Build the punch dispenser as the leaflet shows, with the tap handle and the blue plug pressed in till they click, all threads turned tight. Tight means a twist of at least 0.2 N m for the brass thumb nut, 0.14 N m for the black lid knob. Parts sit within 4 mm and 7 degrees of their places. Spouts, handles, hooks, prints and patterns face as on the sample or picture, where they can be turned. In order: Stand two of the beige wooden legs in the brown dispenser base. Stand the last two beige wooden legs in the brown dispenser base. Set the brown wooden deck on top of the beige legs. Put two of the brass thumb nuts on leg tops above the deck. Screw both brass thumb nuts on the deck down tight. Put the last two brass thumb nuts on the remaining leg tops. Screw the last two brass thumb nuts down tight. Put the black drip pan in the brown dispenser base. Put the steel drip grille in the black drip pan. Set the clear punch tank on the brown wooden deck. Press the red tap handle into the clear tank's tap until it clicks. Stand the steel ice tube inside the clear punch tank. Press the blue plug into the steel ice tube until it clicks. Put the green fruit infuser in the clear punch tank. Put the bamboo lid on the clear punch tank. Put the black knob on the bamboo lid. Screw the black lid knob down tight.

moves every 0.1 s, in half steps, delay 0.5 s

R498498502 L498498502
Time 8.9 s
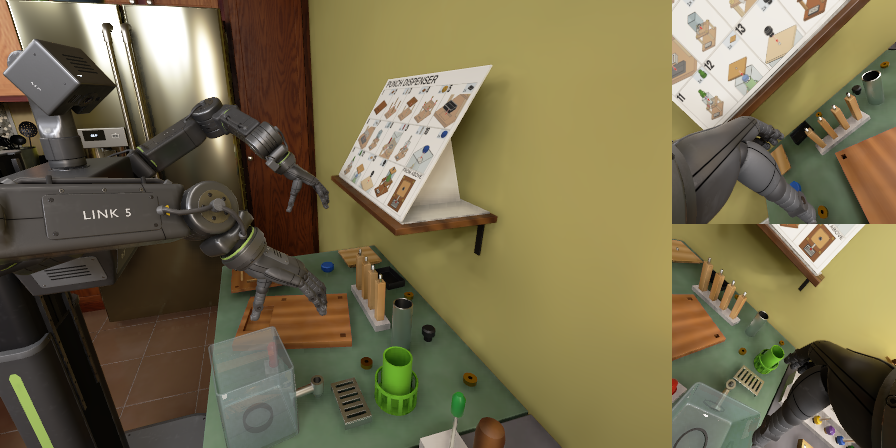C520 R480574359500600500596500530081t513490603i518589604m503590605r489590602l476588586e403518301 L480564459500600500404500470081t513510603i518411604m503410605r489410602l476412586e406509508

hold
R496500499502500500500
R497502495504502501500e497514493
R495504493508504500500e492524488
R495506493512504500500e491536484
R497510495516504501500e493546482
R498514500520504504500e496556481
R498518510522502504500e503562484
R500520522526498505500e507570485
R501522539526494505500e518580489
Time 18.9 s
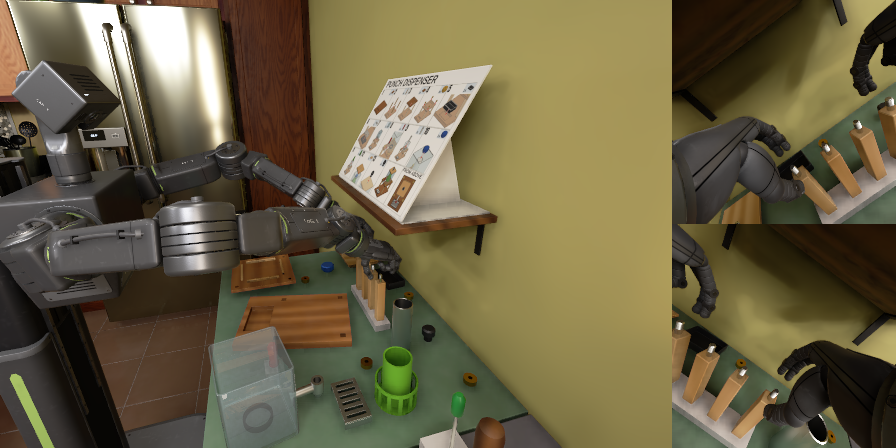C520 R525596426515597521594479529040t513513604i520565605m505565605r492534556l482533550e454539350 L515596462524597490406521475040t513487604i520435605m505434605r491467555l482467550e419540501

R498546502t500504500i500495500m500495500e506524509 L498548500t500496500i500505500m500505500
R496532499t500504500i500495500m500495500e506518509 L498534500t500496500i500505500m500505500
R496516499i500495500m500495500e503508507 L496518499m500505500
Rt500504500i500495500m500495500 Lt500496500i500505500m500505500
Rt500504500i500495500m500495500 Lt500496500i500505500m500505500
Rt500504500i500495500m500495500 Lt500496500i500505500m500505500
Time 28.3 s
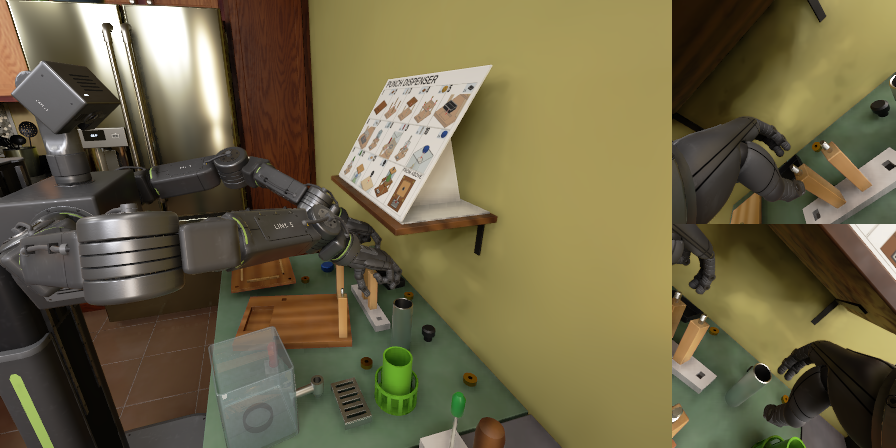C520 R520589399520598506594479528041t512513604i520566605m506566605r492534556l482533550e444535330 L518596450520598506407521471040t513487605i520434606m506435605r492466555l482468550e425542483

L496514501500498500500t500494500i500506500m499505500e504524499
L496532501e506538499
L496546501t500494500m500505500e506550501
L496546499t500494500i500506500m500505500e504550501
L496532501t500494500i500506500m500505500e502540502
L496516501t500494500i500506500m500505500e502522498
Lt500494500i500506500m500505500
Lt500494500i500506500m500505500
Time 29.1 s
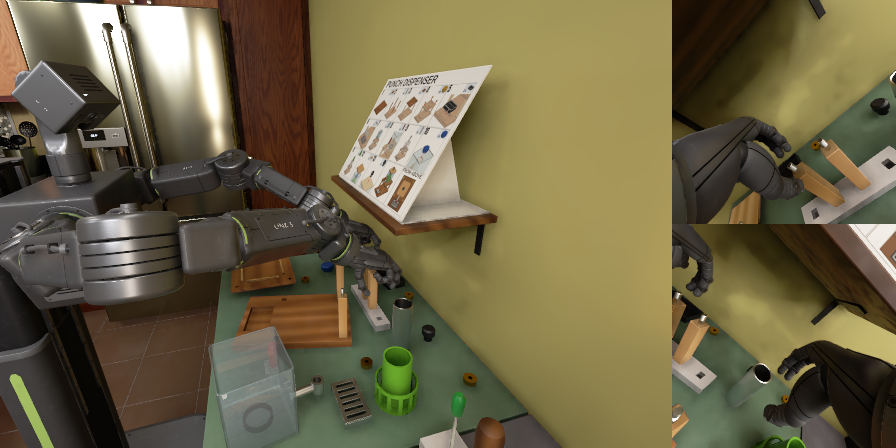C520 R520589398520598506594479528041t512513604i520566605m506566605r492534556l482533550e444535330 L518598450520598507407521471033t513484605i520438606m505438605r492466555l482468550e426545483

L496500499498500500500t500499499i500501499m500505499
Lt500493498i500504499m500502499
L498500502t501487496i499505498m500503498r500500498l500499499
Lt502482495i499507498m500505498l501500498
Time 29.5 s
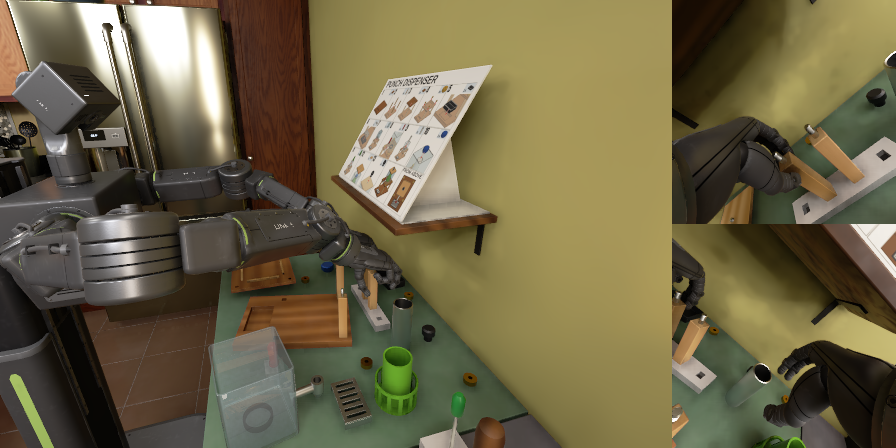C520 R521589399520598506594479528041t512513604i520566605m506566605r492534556l482533550e444535330 L518604450519598507407521470021t513477605i520445606m505444605r492466555l482468550e426551484

Li499508497m500506497r500500498
Lt502485495r500500498l501499498
Lm499507497r500500498l501500498
Lr500500498
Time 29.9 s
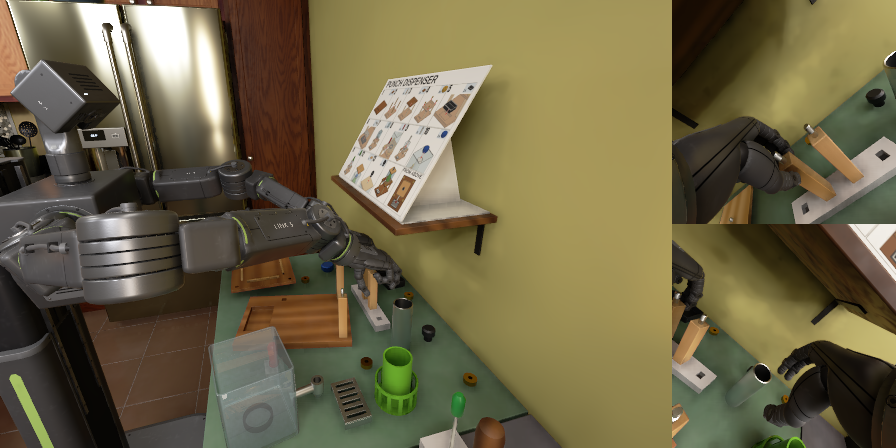C520 R520589399520598506594479528041t512513604i520566605m506566605r492534556l482533550e444535330 L518604450520598506407521470018t513477605i520447606m505447606r492466555l482468550e426551484

Lr500500498l500500498
hold
Lr500500498l500500498
hold
Lr500499498l500499499
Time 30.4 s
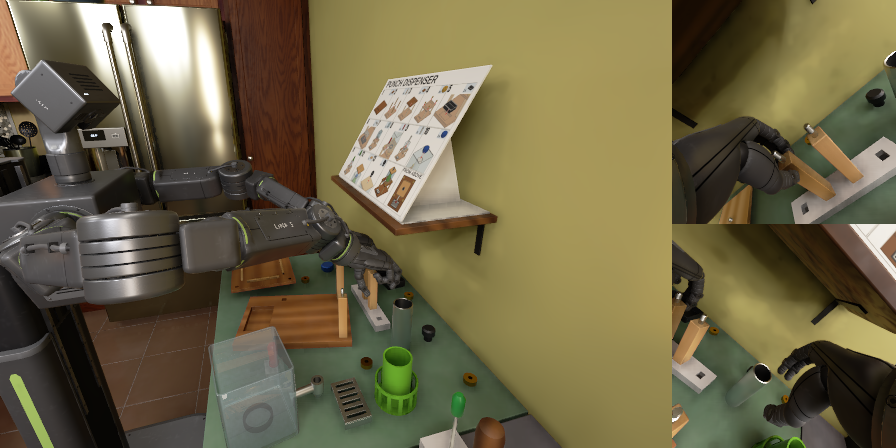C520 R521589399520598506594479528041t512513604i520566605m506566605r492534556l482533550e444535330 L518605450520598506407520470016t513475605i520447605m505446605r492466552l483467547e426551484

hold
L496496499
hold
Lr500499499l500499499
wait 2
R498502522 L490480508500502500500
R497504546 L479464516500508500500
R498508577 L452460538500518500500
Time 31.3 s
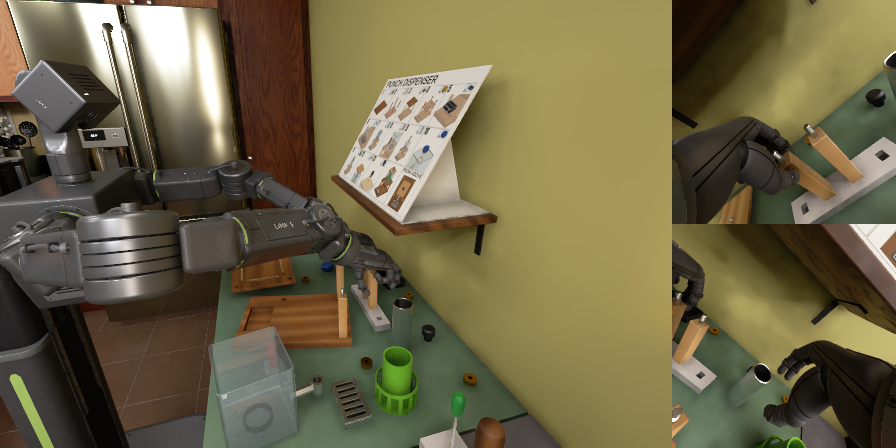C520 R521589399520598506594479528041t512513604i520566605m506566605r492534556l482533550e444535330 L518604450520598506407520470016t513475605i520447605m505446605r492465548l482466544e426551484

R497510601500502500500 L426468557500530500500
R498512616 L405476571500536500500e437462639
R497514622500502500500e537500607 L396482578500540500500
R499514622500502500500 L391490579500540502500
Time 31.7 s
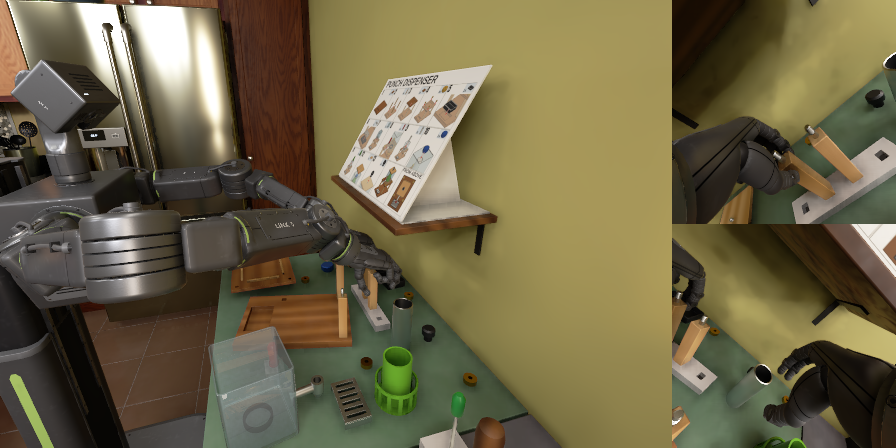C520 R521590400520598506594479528041t512513604i520566605m506566605r492534556l482533550e445535331 L517603450519598506407520471016t513475605i520447605m505446605r492464548l482465543e426550485

R498512616 L391498579500540502500
R498514597 L393504579500538502500
R496516573 L400508577500536502500
R498512542 L414510565500532502500e413498573
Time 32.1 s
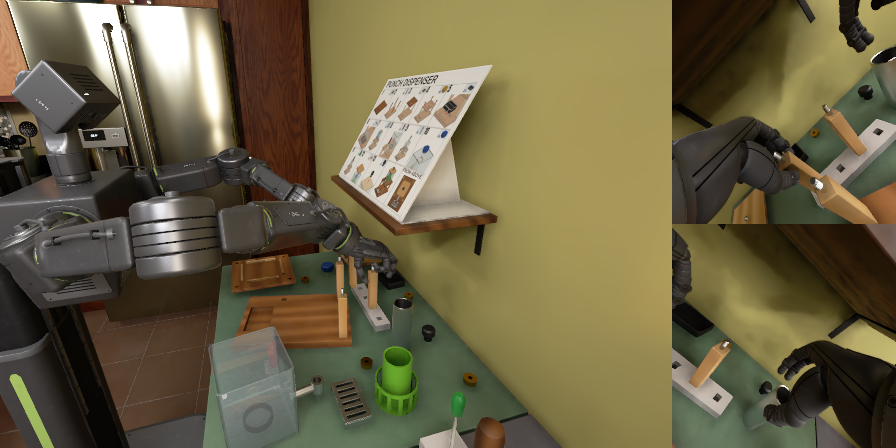C520 R521592416520598506594479527041t512513604i520566605m506566605r492534556l482533550e451535342 L506598459521598503403521486016t513475605i520447605m505446605r492464548l482465543e420544502

R499506518 L431510550500524502500
L458506529500516502500
hold
L491502502
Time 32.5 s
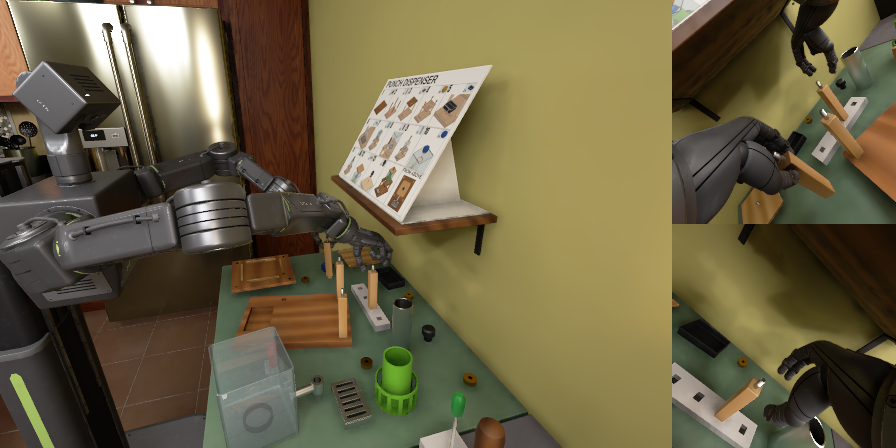C520 R521594435519598505594480527041t512513604i520566605m506566605r492534556l482533550e455536359 L489598473521598498403521508016t513475605i520447605m505446605r492464548l482465543e405542523

hold
hold
hold
hold
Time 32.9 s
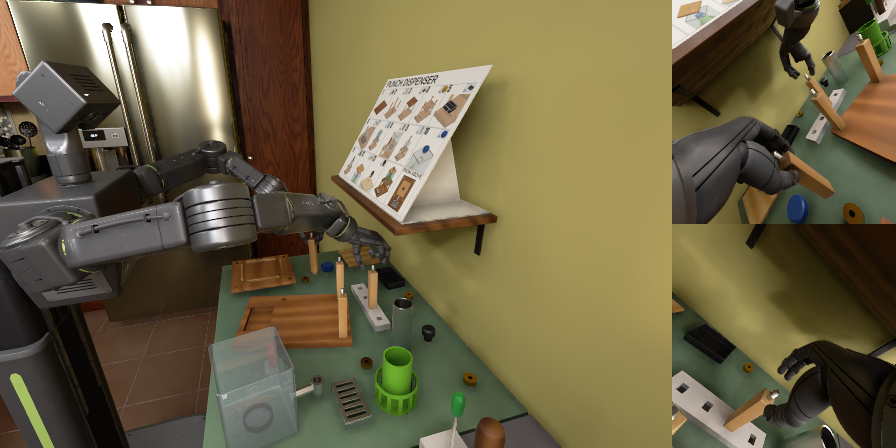C520 R521596439520598505594480527041t512513604i520566605m506566605r492534556l482533550e456538364 L479599480520598496404521521016t513475605i520447605m505446605r492464548l482465543e392542534

hold
R499498496 L500498498
hold
R499498496
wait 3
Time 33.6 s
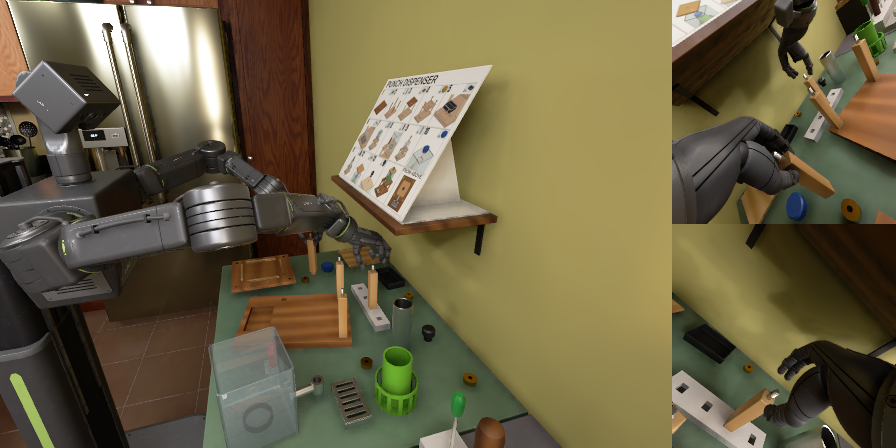C520 R521596439520598505594479527041t512513604i520566605m506566605r492534556l482533550e456538364 L478599481519598495404520522016t513475605i520447605m505446605r492464548l482465543e391542534

hold
Lt503485496i498509498m500506498
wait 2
R498516498500502500500t500505500i500495500m500495500
R496534497
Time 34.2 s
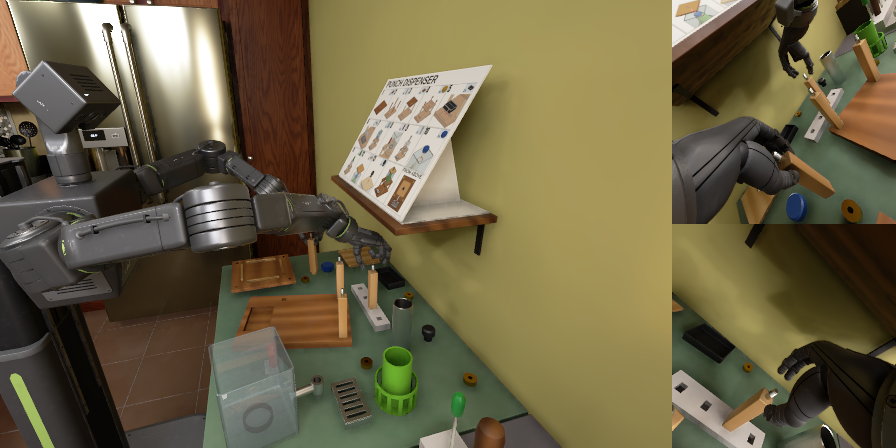C520 R521596438520598505594479527041t512513604i520566605m506566605r492534556l482533550e456538364 L479599481519598495404520522016t513475605i520447605m505446605r492464548l482465543e391542534

R496546497t500505500m500495500e506524511
R498546500t500504500i500496500m500495500e504522511
R498532500t500504500i500496500m500495500
R498516500i500496500m500495500
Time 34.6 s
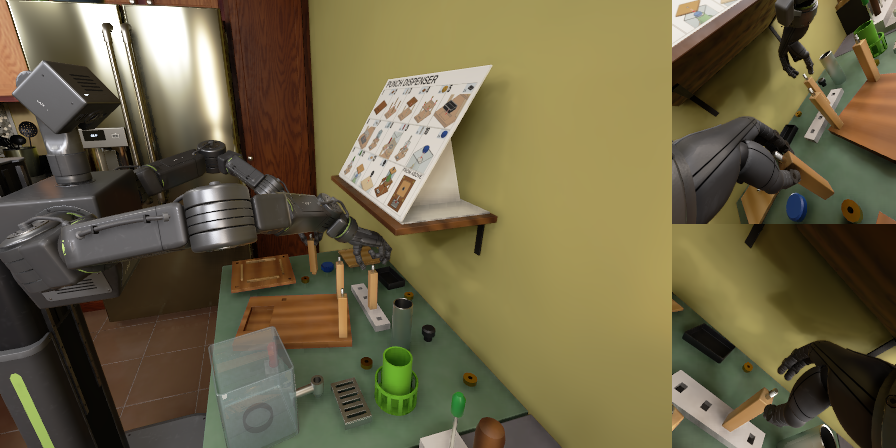C520 R521596438520598505594479527041t512513604i520566605m506566605r492534556l482533550e456538364 L479599481519598495404520522016t514475605i520447606m505447605r492464548l482465543e391542534

Rt500504500i500496500m500495500
Rt500504500i500496500m500495500
Rt500504500i500496500m500495500 Lt501484495i499509497m500505498
Rt500504500i500496500m500494500
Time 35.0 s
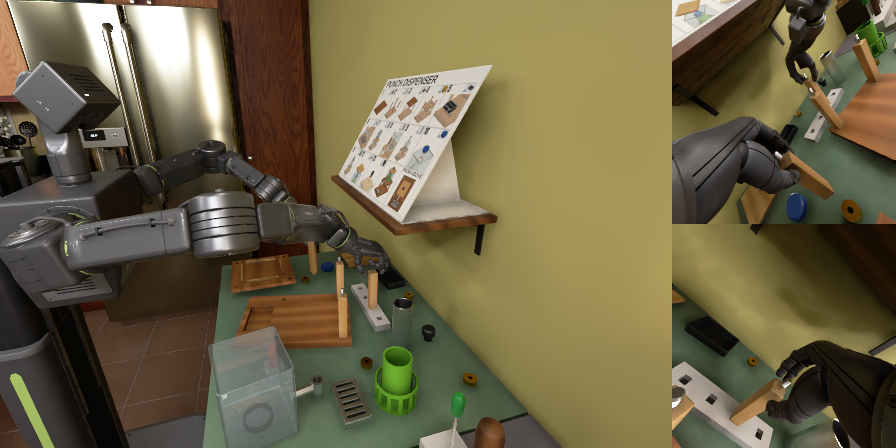C520 R521603438520598505594480526029t513518604i520560605m506559605r492534556l482533550e457541365 L479599481519598495404520522016t514475605i519447606m505447605r492464548l482465543e391542534

Rt500499500i500496500m500500499
Rt500501500i499500500m500498499
Rt500507498i500499499m499496498r500500499
Rt501513497i499497499m499494498r500500497l500500498
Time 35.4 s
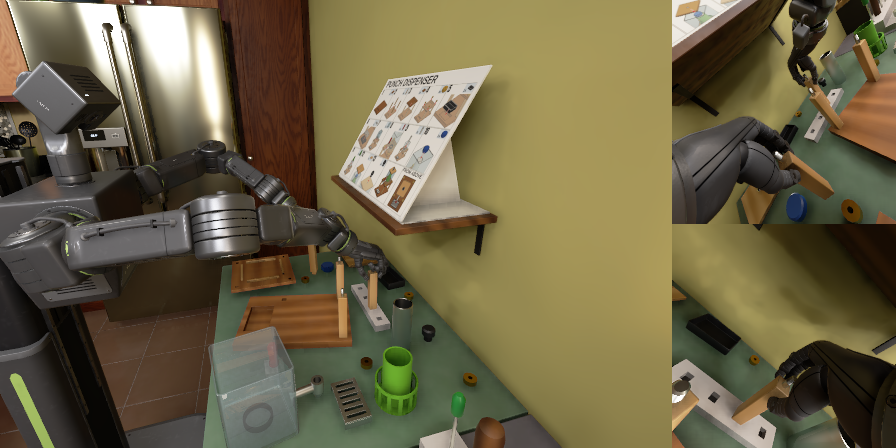C520 R521604438520598505594480526019t513522604i520555605m506554606r492534556l482533550e457542365 L479599481519598495404520522016t514475605i520447606m505447605r492464548l482465543e391542534

Rt501516495i499494498m499493497l501500498
Rt501514496m500493497
Rm500492497r500500498l501501498
Rr500500498
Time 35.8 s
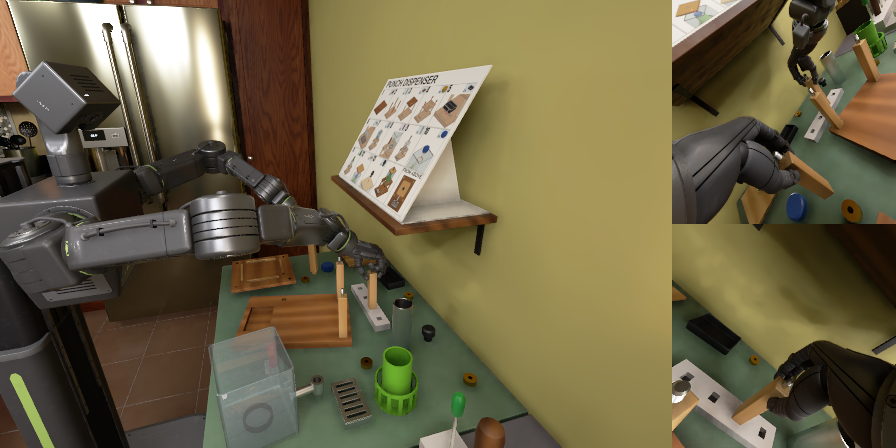C520 R521604438520598505594480526019t513521605i520553605m506552605r492534556l482533550e457542365 L479599481519598495404520522016t513475605i520448606m505447605r492464548l482465543e391542534

R494488497500498500500r500500498l500500498 L492496490500498500500
R489472494500494500500 L484490475500496500500
R476462487500484500500r500500498l500500498 L471484452500492500500
R461466478500472500500 L457478429500490500500
R449474470500460500500 L445480412500486500500
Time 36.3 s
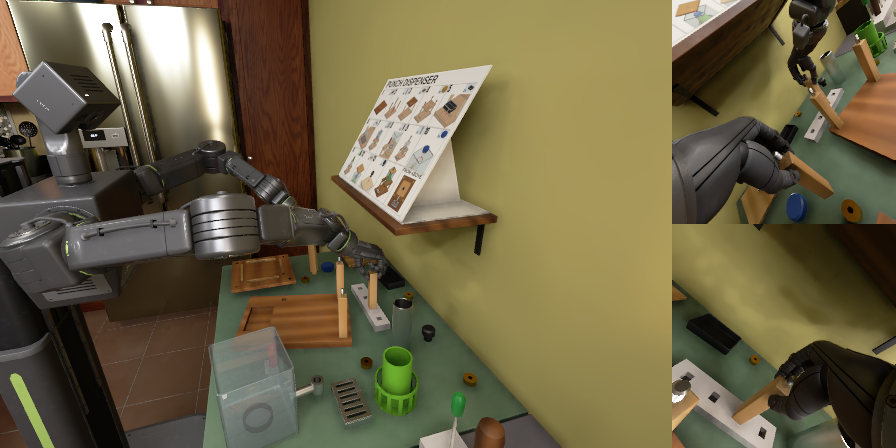C520 R521605438520598505594480526016t513524604i519553605m505552605r492534553l482533548e457542365 L479599481519598495404520522016t513475605i520448606m505447605r492464548l482465543e391542534

R441478466500454500500t500513496r500501498l500501498e482480425 L439486401500482500500e542492469
R439482466502452500500e478480425 L440494399500478498500e555494456
R437482468502452500500 L440506399500474498500e568498444
R437482468500452500500 L448516411498474500500e569498436
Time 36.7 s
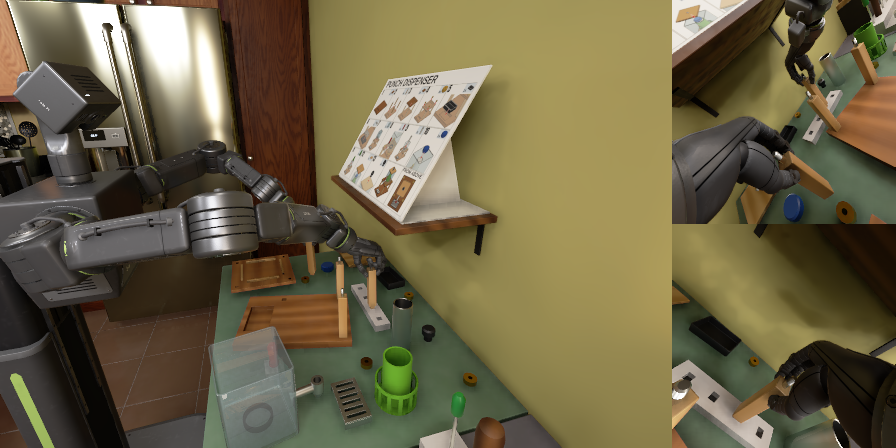C520 R520601437519598506593480529016t513524604i519553605m505552605r492533551l482534546e457540363 L477598477519598496404520520016t513475605i520448606m505447605r492464548l482465543e392542534

R437484468500452502500e474488436 L459522429498478500500e559490438
R435486467500452502500r500501499e474502434 L472518454500484500500e542486449
R431488467500452500500 L484512477e524488470
R427492466500452500500
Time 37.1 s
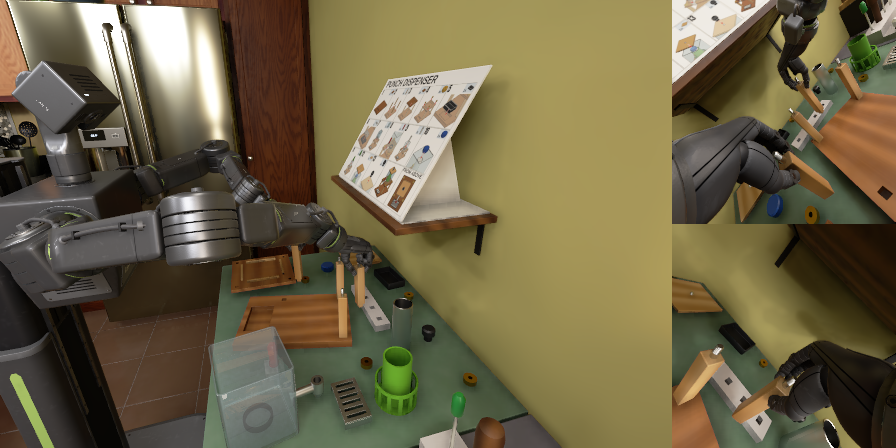C520 R511597433518598510584479551016t513524604i519553605m505552605r492534548l482535544e454536350 L467596462520598498403520510016t513475605i520448606m505447605r492464548l482465543e397541529

R425496465500452500500
R421500465500452500500
R418504462502452502500
R414508459502452502500
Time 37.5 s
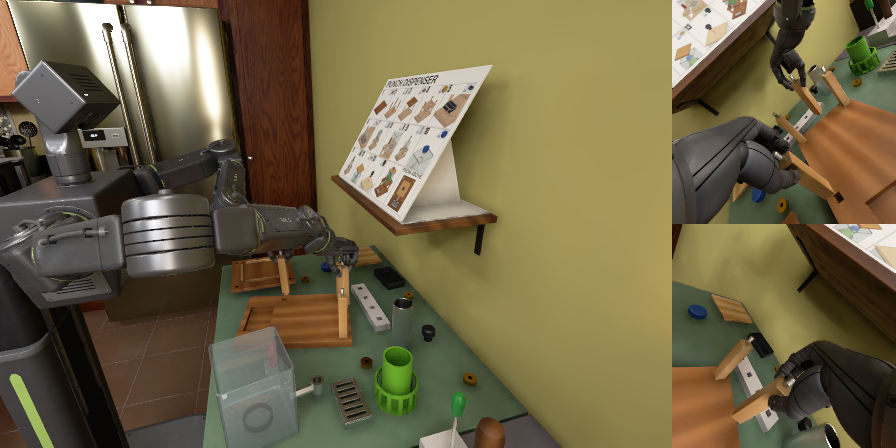C520 R501595427514598514567480571016t513524604i519553605m505552605r492535548l482535543e449534339 L460599450521598500402521497016t513475605i520448606m505447605r492464548l482465543e408539519

R410512458500452502500
R408514460500452500500
R408516460500452500500
R415518464500456502500
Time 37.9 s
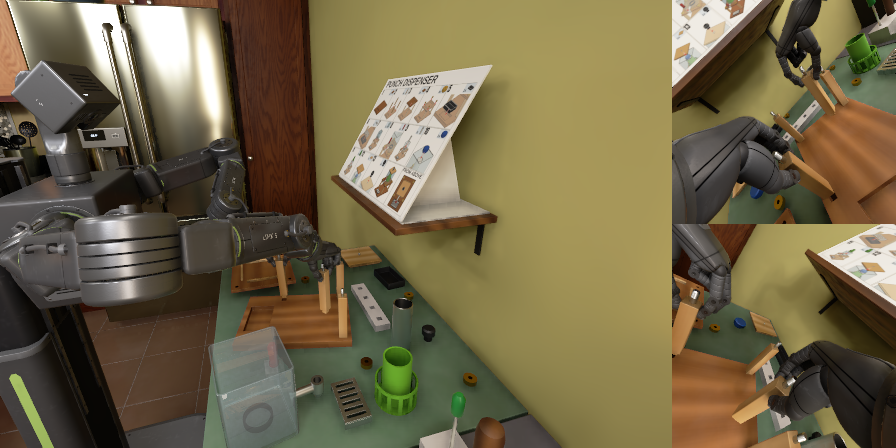C520 R489594421511598518545480587016t513524604i519553605m505552605r492535547l482535543e444536328 L460600449520598501402520496016t513475605i520448606m505447605r492464548l482465543e409539518

R430520470500464502500
R451518478500474502500
hold
hold
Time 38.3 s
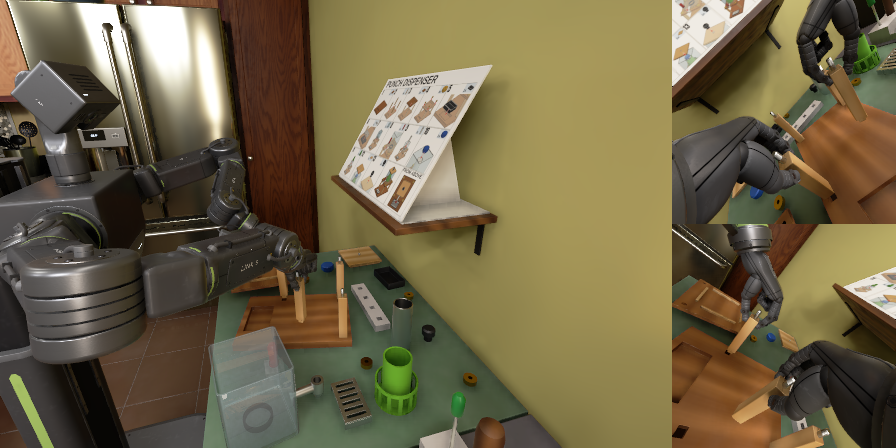C520 R475596415505598520520479596016t513524604i519553605m505552605r492535547l482535543e437543318 L460600448520598501402520496016t513475605i520448606m505447605r492464548l482465543e409539518

hold
hold
hold
Lt500485495m500504499
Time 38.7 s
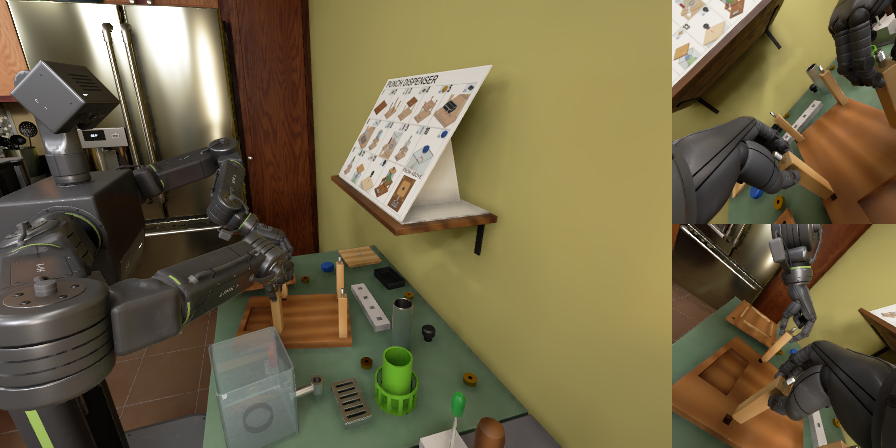C520 R463599409501598521499479598016t513524604i519553605m505552605r492535547l482535543e432549312 L460600448520598501402520496016t513475605i520448606m505447605r492464548l482465543e409539518

R497500504t499513496i500494498r499501500
L497498504
hold
hold
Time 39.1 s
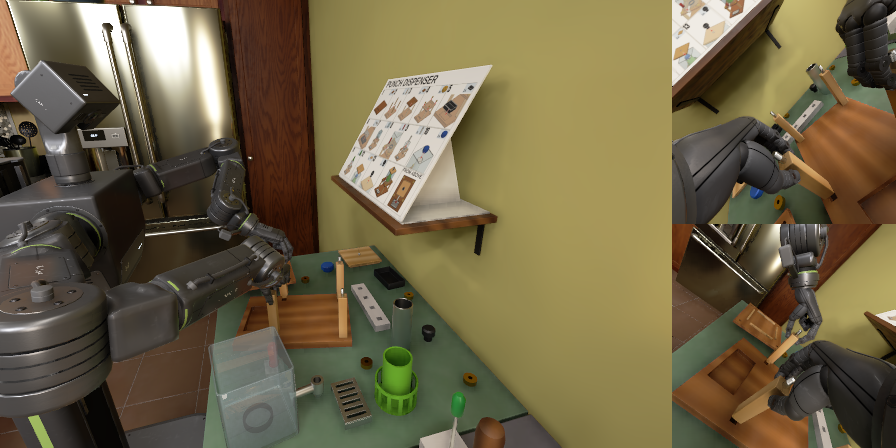C520 R462600409500598521497479598016t513524604i519553605m505552605r492535547l482535543e432549312 L460600449520598501402520496016t513475605i520448606m505447605r492464548l482465543e409539518

Lt503485496m499506498
R496498501
hold
hold
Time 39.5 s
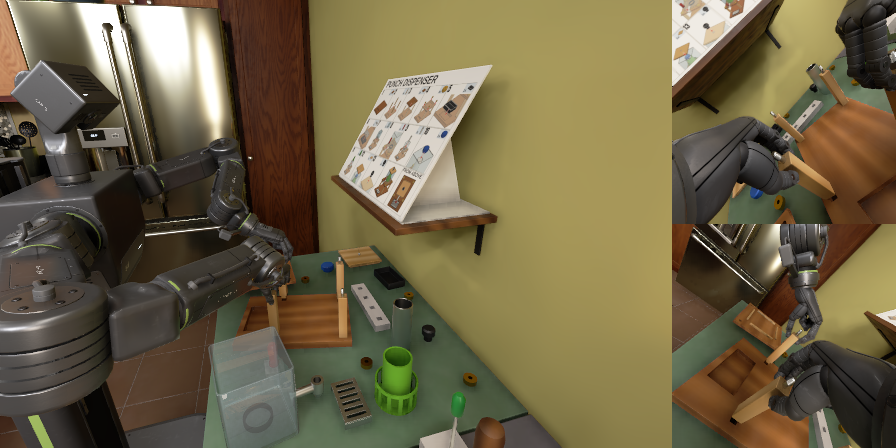C520 R462600409500598521497479598016t512524604i520552605m505552605r491536547l482535543e432549312 L460600449520598501402520496016t512475605i520448606m506446605r492464548l482465543e409539518

hold
Rt502514496i499496499
hold
hold
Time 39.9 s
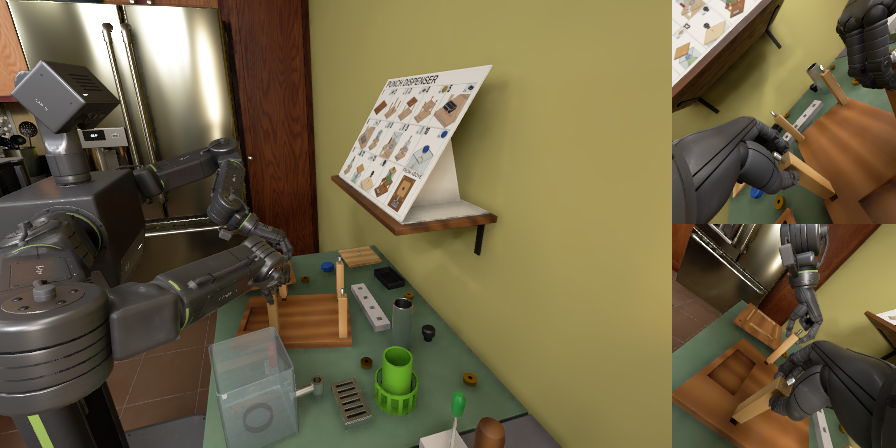C520 R462600409500598521497479598016t511524604i520552605m505552605r491536547l482535543e432549312 L460600449520598501402520496016t512475605i520448606m505446605r492464548l482465543e409539518

R497502504496498497500e509490508 L498502502500496500500e503494494
R497506506493496497500 L500504502500494502500e507488485
R497512506 L500506500501492504500e509484483
R497516504496498497500 L500506500501492504500e507478483
R498514502 L500510500501494504500
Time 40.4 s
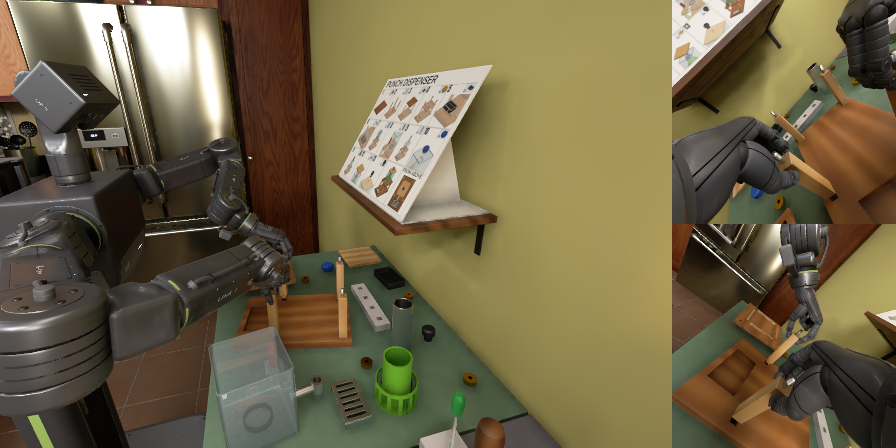C520 R461600409500598521497479598016t512524604i520552605m505552605r491536547l482535543e432549312 L460600449520598501402520496016t512475605i520448606m505446605r492464548l482465543e409539518

L500514502e507488485
L498510502e504492491
Le501492496
hold
